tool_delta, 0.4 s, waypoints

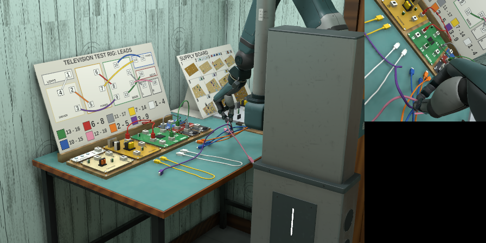R 166 562 1753, 24 97 -1, -79 20 57, 0, tips 16 39 125, 18 53 126, 7 45 63. Base. Camera 698, 0 31 95, 100 0 0

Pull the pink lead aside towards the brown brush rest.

R491500469495487485501t500515494i502485494m500500501 B500500500
